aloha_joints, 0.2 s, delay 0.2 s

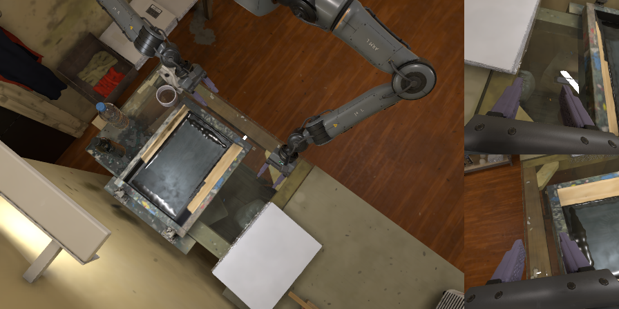R joints 59 33 -88 117 -39 -15 -117, 337 92 898, 0 74 -67, 100 0 0, 56. L joints -12 91 -34 116 2 -26 -90, 450 459 857, 72 0 -69, 0 -100 0, 60. Torso joints 418. Base. Camera 603 404 1967, -13 -10 -99, -61 80 0
[-0.208, 1.591, -0.592, 2.025, 0.035, -0.447, -1.567, 0.64, 1.024, 0.570, -1.535, 2.038, -0.673, -0.267, -2.049, 0.60, 0.418, 0.000, 0.000, 0.000]

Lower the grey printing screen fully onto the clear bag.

done
